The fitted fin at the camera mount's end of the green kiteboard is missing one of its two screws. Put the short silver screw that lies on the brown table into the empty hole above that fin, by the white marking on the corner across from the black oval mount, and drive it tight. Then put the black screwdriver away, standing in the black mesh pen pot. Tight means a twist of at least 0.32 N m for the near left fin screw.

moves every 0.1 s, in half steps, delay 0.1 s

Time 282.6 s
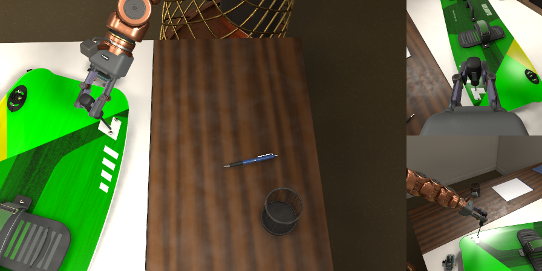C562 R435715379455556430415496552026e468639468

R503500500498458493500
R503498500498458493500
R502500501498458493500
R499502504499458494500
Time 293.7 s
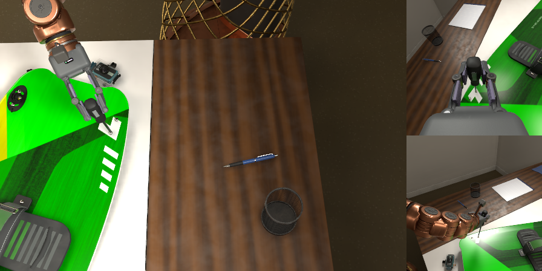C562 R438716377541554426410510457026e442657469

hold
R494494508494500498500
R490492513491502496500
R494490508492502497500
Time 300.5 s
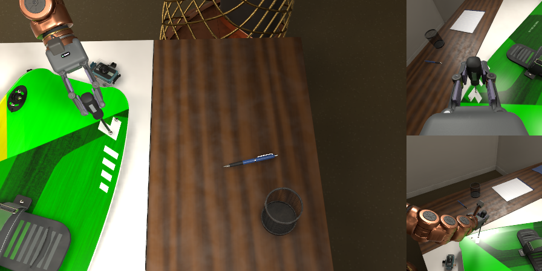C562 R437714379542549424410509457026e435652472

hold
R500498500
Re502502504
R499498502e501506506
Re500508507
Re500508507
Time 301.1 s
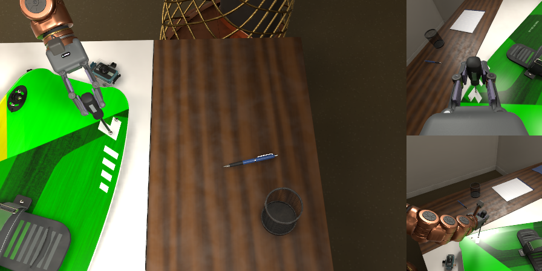C562 R437714379542549424410509457026e435653473

R500496500e502512507
Re502512507
Re502514507
Re502516507
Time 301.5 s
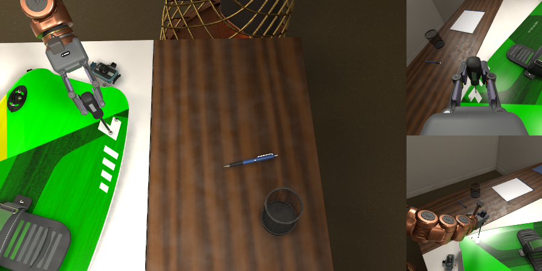C562 R437714379542549424410509457026e435655474

R500500500e505518506
Re505516506
Re504514505
Re504514505
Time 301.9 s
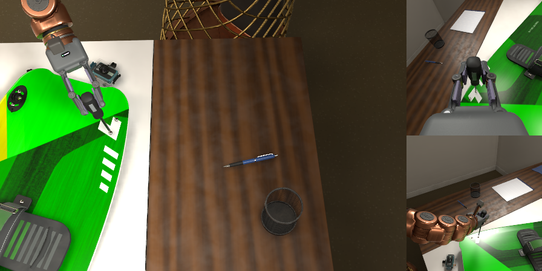C562 R437714379542549424410509457026e436658475

R500500500e502510504
Re500508500
hold
hold
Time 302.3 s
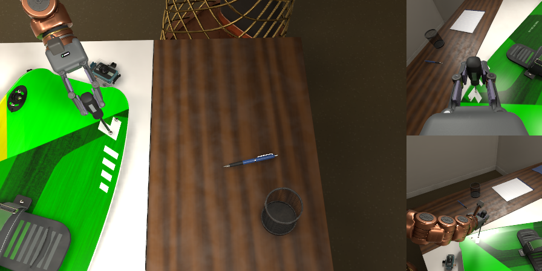C562 R437714379542549424410509457026e436660476

hold
hold
R502504501
R502508501
R500508500
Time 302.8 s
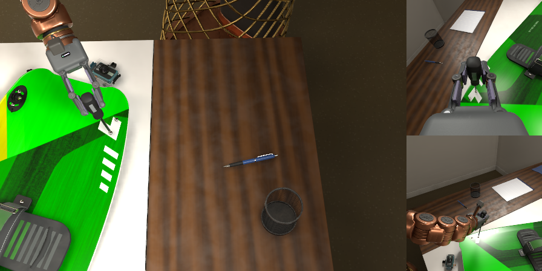C562 R437714379542549424410510457026e436661476

R499506502
hold
hold
hold
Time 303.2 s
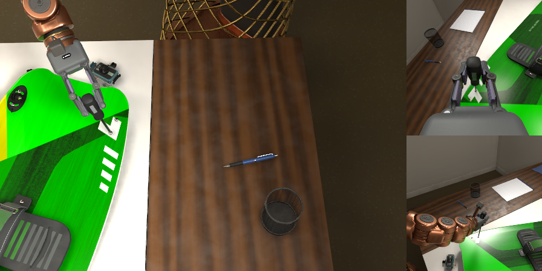C562 R437716379542549424410509457026e436661476

hold
R497502500
R499506502
R499508502
R502506501
hold
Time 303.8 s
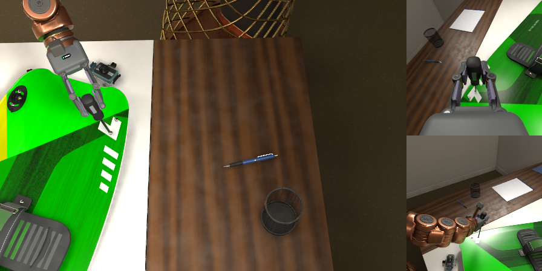C562 R437716379542549424410509457026e436662476

hold
hold
hold
R503502500
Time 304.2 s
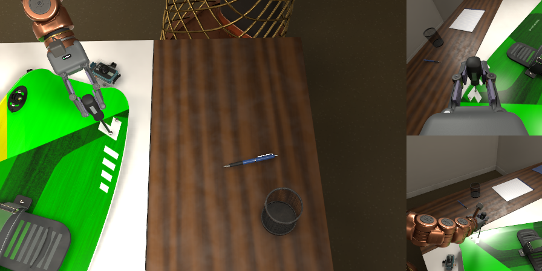C562 R437716379542549424410509457026e436662476

R506504499
R504504501
R502504501
R499502502
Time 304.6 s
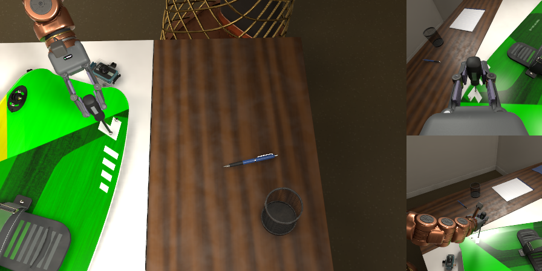C562 R437717379542549424410509457026e436662476

hold
R500502500
hold
hold
R498504499502518501500
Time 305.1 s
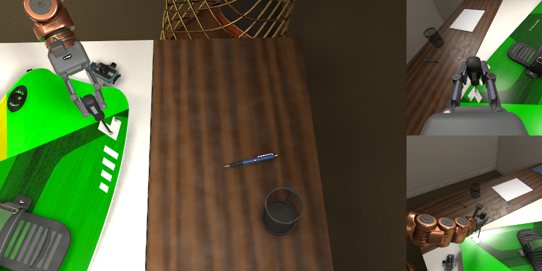C562 R437717379542549424410509457026e436662476

R498504499502534504500
R500502500502540507500
R500504500504540505500
R500502500504540505500
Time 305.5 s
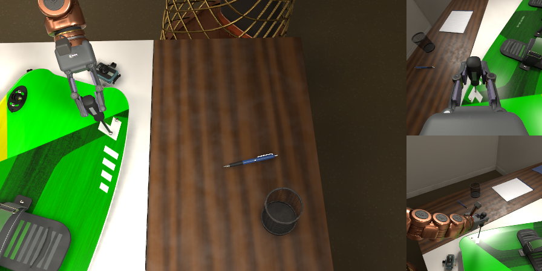C562 R437717379526550417404507475026e441657480

R500502500505540504500
R500502500505540504500
R499502502505540504500
R500502500502542504500
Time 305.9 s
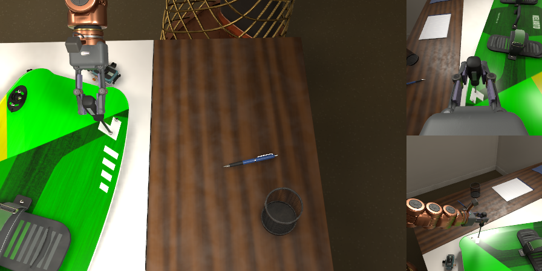C562 R437717379499552414400503503026e449653483

R500500500502542504500
R499504502503542502500
R499504502503542502500
R502502501504542505500
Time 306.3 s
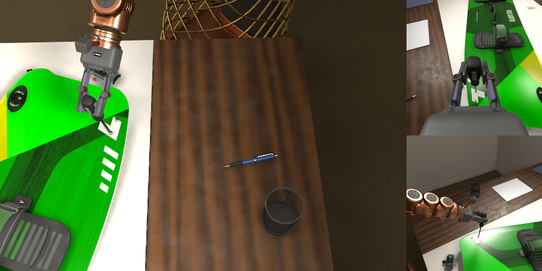C562 R436717379474552419405500531026e458653482

R502504501502542504500
R499504502502542504500
R499504502502542504500
R500502500502542504500
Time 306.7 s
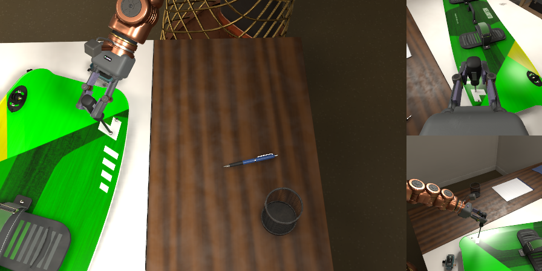C562 R436717380450552431418496557026e470654475

R502504501501542506500
R502502501501542506500
R500500503501542506500
R499504502501542506500
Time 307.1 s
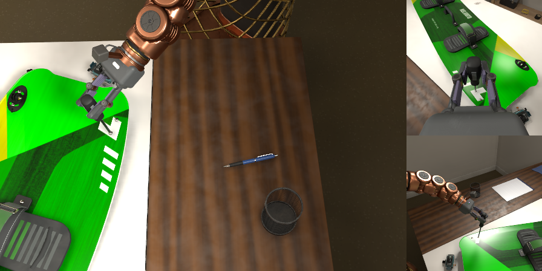C562 R436717380430550449438492578026e485657465

R500504503501540506500
R504504501502526504500
hold
hold
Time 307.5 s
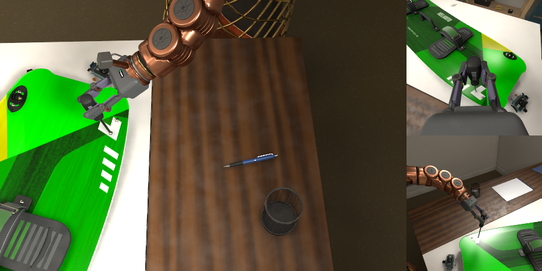C562 R435717380418548469459490591026e499664454

hold
hold
R500494500
R500488497501498498500
R498490499500484497500
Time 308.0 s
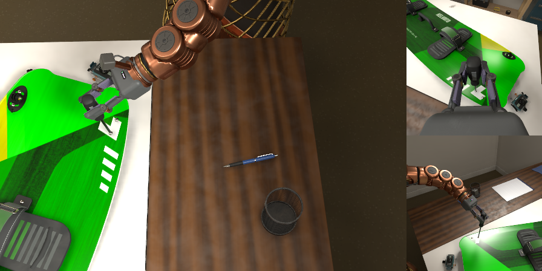C562 R436717380418547469460489591026e500664454

R498492499499470494500
R500498500499460492500
R502498497499458492500
R500500500499458492500
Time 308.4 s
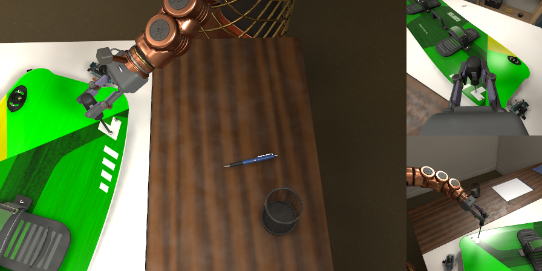C562 R436715380425549455445490583026e490658461

R500500500499458492500
R500502500499458492500
R501498498498458493500
R500500500498458493500
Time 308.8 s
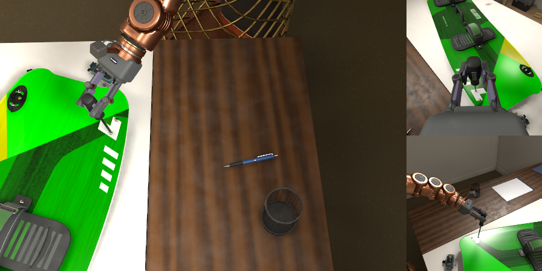C562 R436715379443551436423494564026e475654472

R500502500498456493500
R500500500498456493500
R500498500498458493500
R498498499498458493500
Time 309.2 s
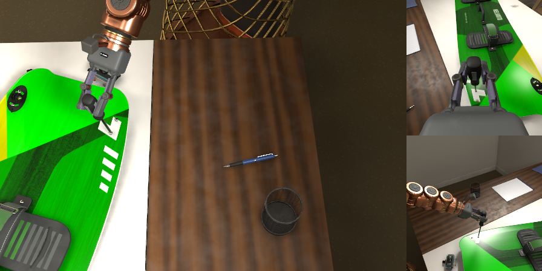C562 R437716379466552422408498539026e462653481

R498498499498458493500
R499500502498456493500
R500500503498456493500
R500500503498456493500
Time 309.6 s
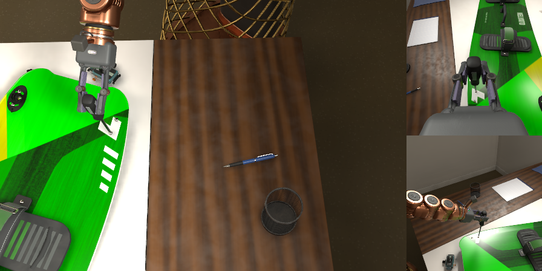C562 R437715379491552415401502511026e453650482

R499498502498458493500
R499502502498458493500
R499502502498458493500
R500500503496458492500
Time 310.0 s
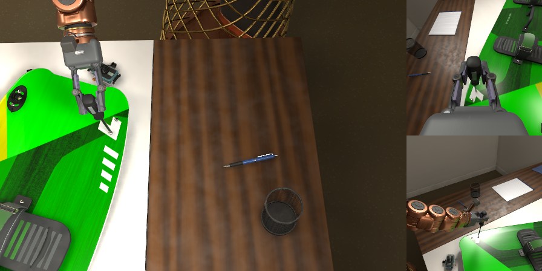C562 R437716379518552417402506482026e445652480

R500502503496462492500
R500504503496474495500
hold
R502502501
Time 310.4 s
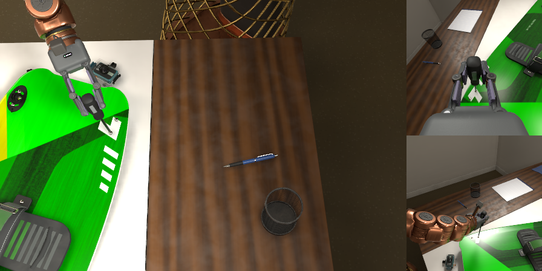C562 R437715379540550423409509458026e436659476

hold
hold
R497500500
hold
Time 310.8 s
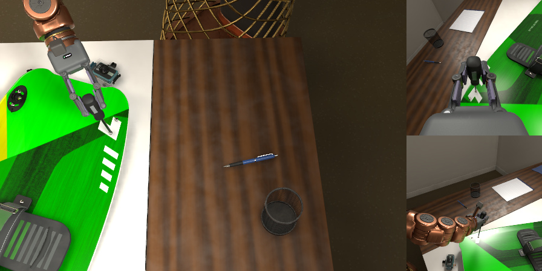C562 R437716379541549423410509457026e436660476

R499502502
R499506502
hold
hold
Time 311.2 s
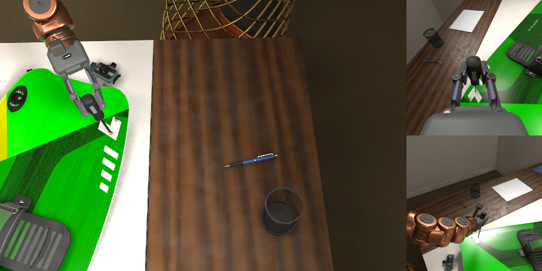C562 R437716379542549423410509457026e436660476

hold
R499504502
R496506502
hold
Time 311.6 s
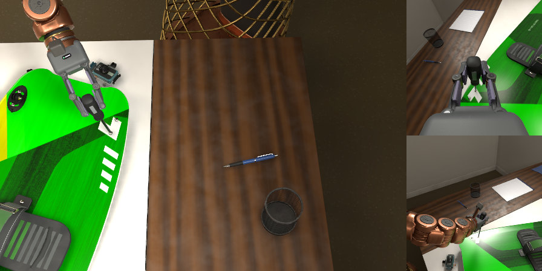C562 R437716380542549423410510457026e435660476

R500504500
hold
hold
hold
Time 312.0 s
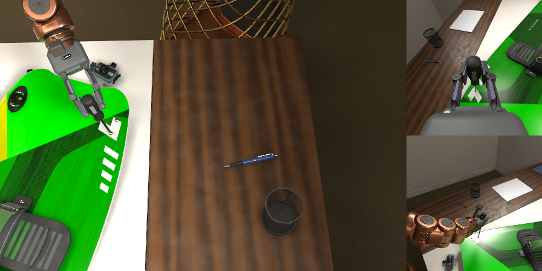C562 R437717380542549423410510457026e435661476

R496502502
R496504502
hold
R500502500
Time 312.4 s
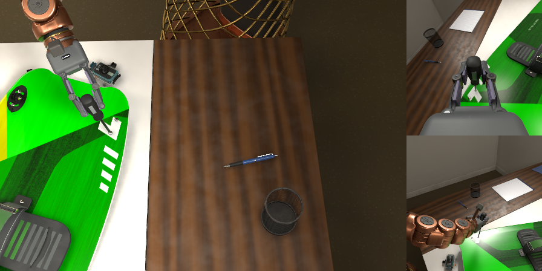C562 R436717380542548423410510457026e435661476

hold
R500502500
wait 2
R501504498502516504500
R502504497502532507500
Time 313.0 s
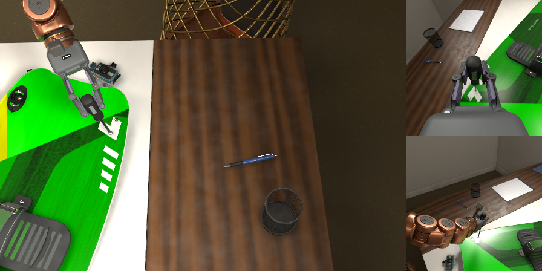C562 R437717380542549423410510457026e435661476

R504502498502538507500
R501504498504540505500
R501502498504540505500
R500504500504540505500
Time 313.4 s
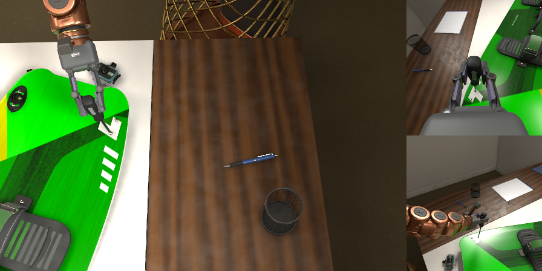C562 R437717379519551416402506481026e443654480

R498500499504542505500
R500504500504542505500
R502504501504542505500
R500502500502542504500
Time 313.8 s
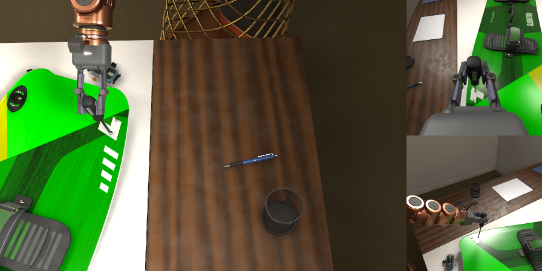C562 R436717379493552415400502510026e452652482

R500504503502542504500
R500504503502542504500
R500504500502542504500
R500502500504542505500
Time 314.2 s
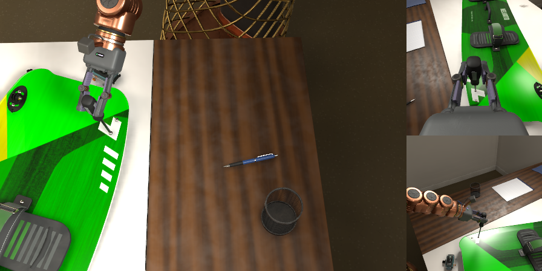C562 R436717380468552421407499537026e460656482

R499504502502542504500
R499502502501542506500
R499502502501544506500
R500500500502544507500e587508438
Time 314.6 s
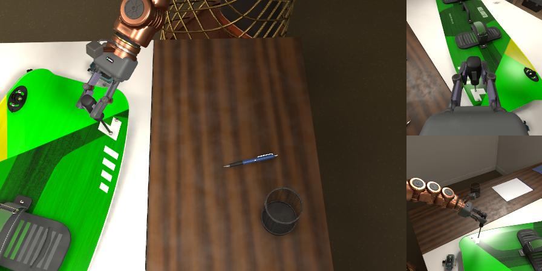C562 R436717380445552435422495562026e472657474

R500504500501542506500
R499504502502542507500
R500500503501542506500
R500500503501540506500
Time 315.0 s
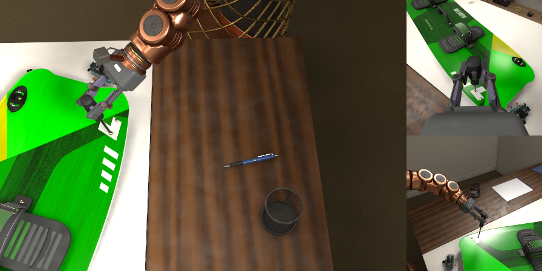C562 R436717380426550455443491582026e489660462

R504496501501524506500
R506490499
R500490500498486499500
R500494500499470494500
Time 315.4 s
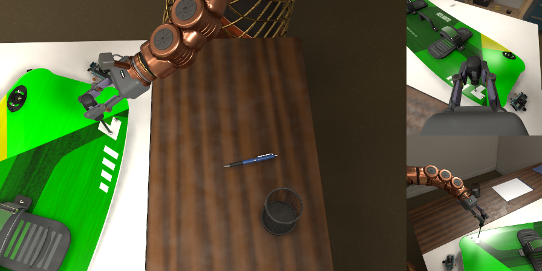C562 R436716380418548469459489591026e500665454

R500498500499460492500
R501498498499458492500
R498500499499458492500
R498500499500458493500
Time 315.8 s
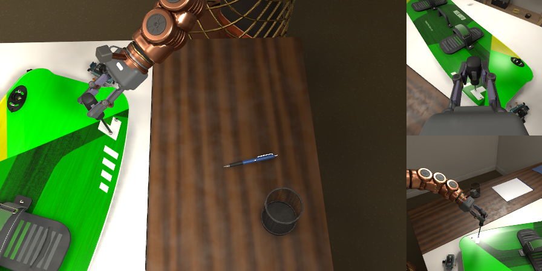C562 R436716380429550450438492578026e486658465

R498498499498458493500
R499500502499458492500
R499500502499458492500
R500498500498458493500
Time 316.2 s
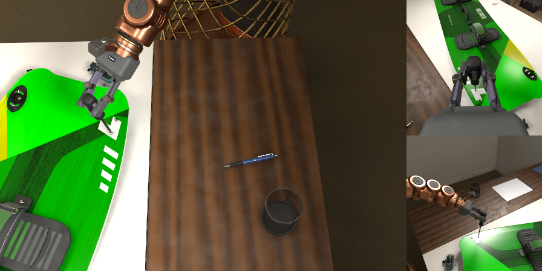C562 R437716380448552432419495558026e471655476

R500498500498456493500
R498498499498456493500
R497498500498458493500
R497496500496460495500
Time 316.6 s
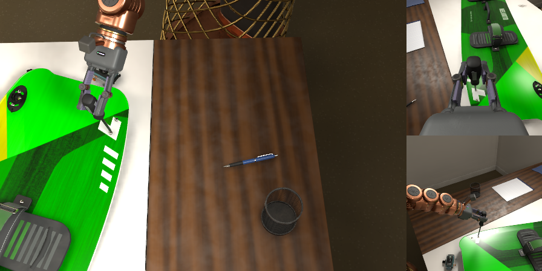C562 R437716379472553420405499532026e459653482

R498500503498460493500e461488498
R499504502498458493500
R498504503498458493500
R499500502498458493500
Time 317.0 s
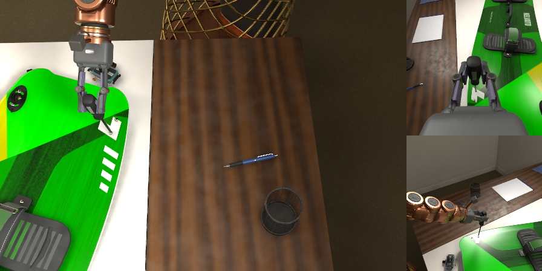C562 R437716379497553415400503505026e452650482

R498500503498458493500
R499502502498458493500
R499498502496458492500
R500504503498460493500
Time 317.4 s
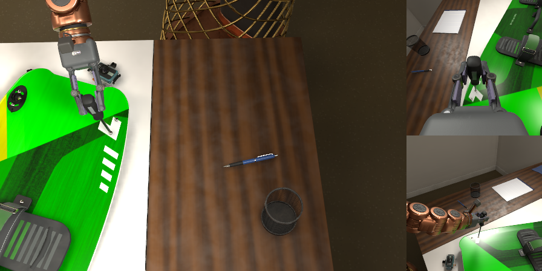C562 R437715379524552418403507476026e443653479

R499504502496472495500
R498500503
R500500503498496499500
hold
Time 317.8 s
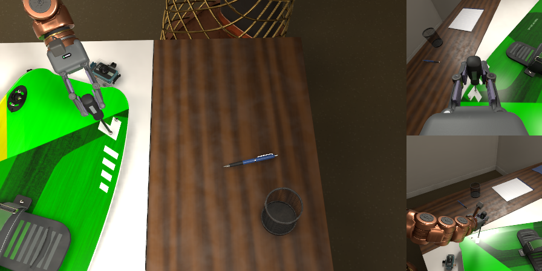C562 R437716380541550424410509458026e436659476

hold
R500500497
R500502497
R498504499
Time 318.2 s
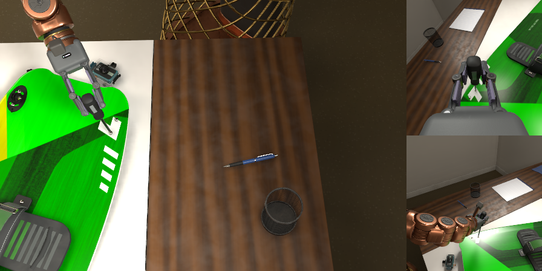C562 R437716380541550424410509457026e436659476

R499506502
hold
hold
hold
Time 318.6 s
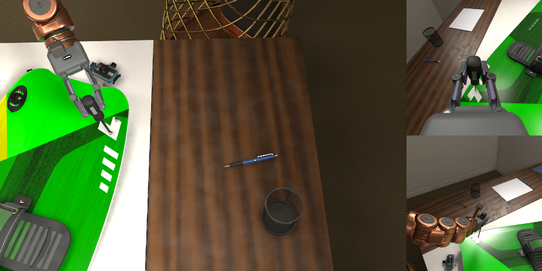C562 R437717379541550424410509457026e436660476

hold
R500502500500516503500
R501502498501532506500
R503504500501540506500
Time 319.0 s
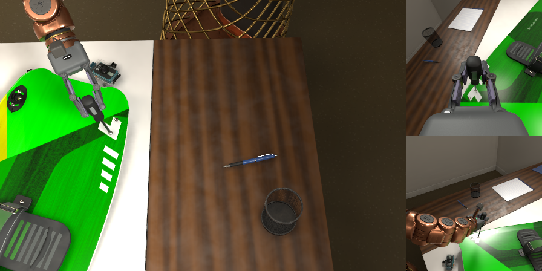C562 R437717379538550422408509461026e437659477

R500504497502540504500
R500502500502540504500e548472509
R500502500504540505500
R499500502504542505500
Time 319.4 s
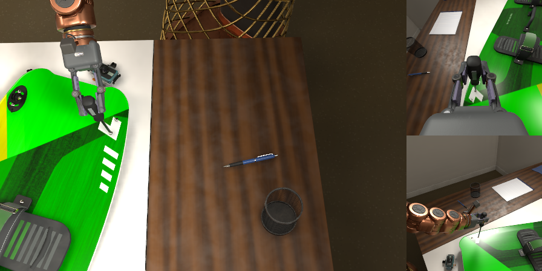C562 R437717379513551415401505488026e446652480

R497502500504542505500
R500502500502540504500
R502502501502538504500e531522508
R500504503504540505500
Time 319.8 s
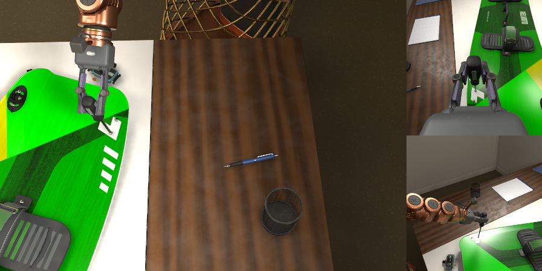C562 R436717379487552416401502516026e454652483

R500504500504542505500
R502504501504542505500
R499502502501544506500
R499504502501544506500
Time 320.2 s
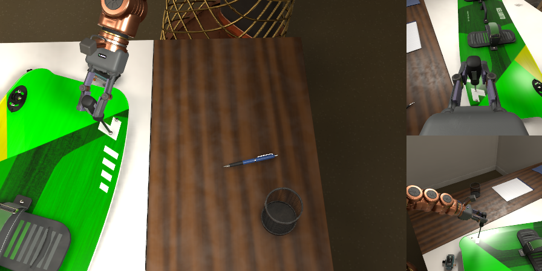C562 R436717379463553424409497542026e462656481

R499504502501542506500
R499504502502542504500
R499500502502542504500
R502502501502542507500
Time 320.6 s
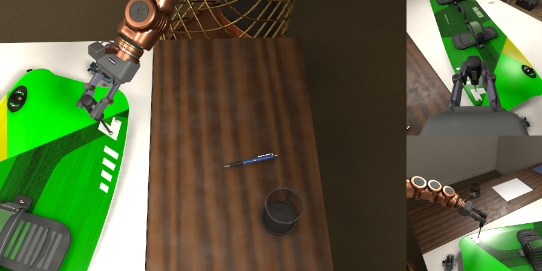C562 R436717380441552438426494567026e476658472

R500504503502542507500
R500504503502542507500
R500502503501542506500e585536434
R504496501501528506500
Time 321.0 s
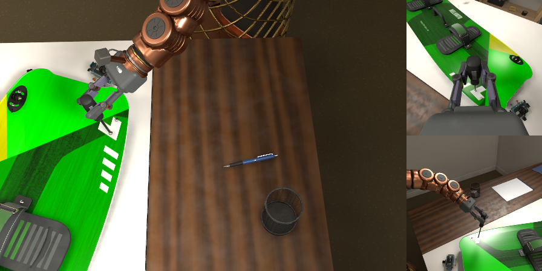C562 R435717380424550459448491585026e493662460

R503490500
R500488500500490500500
R500492500498472496500
R500498500498462493500
